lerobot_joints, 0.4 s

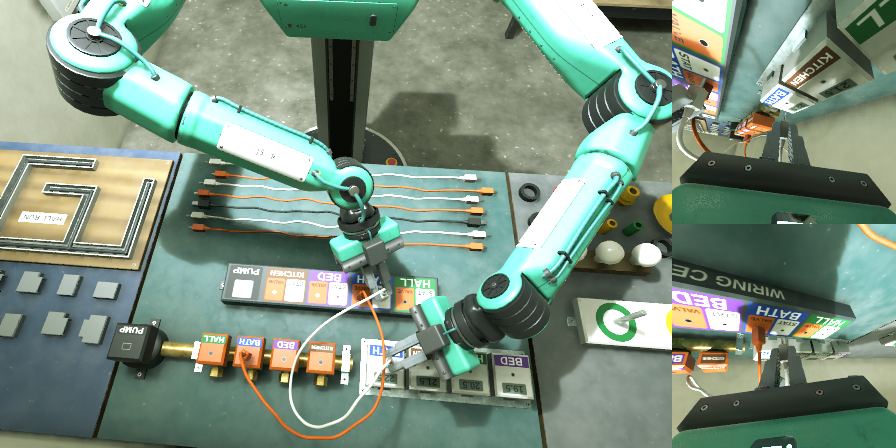R joints 95 8 -115 93 46 -48 81, 657 113 80, 59 33 -73, -49 87 0, 12. L joints 77 36 -87 72 114 -43 -47, 774 136 91, 31 -67 -67, 91 41 0, 12. Torso joints 651. Base. Camera 858 50 747, -44 -3 -90, -7 100 0
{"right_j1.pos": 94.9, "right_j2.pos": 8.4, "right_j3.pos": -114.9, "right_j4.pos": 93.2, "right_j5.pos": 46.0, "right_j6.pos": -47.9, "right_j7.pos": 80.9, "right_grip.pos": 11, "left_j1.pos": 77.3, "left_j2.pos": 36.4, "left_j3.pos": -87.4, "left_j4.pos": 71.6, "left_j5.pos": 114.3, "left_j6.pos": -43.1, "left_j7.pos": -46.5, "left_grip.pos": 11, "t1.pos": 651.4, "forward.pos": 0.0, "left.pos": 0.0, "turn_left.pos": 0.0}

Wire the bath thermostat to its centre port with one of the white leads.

{"right_j1.pos": 94.1, "right_j2.pos": 8.3, "right_j3.pos": -115.0, "right_j4.pos": 93.3, "right_j5.pos": 44.9, "right_j6.pos": -48.1, "right_j7.pos": 81.5, "right_grip.pos": 0, "left_j1.pos": 75.7, "left_j2.pos": 36.3, "left_j3.pos": -86.6, "left_j4.pos": 71.2, "left_j5.pos": 114.7, "left_j6.pos": -42.5, "left_j7.pos": -47.9, "left_grip.pos": 0, "t1.pos": 651.4, "forward.pos": 0.1, "left.pos": -0.1, "turn_left.pos": 0.0}
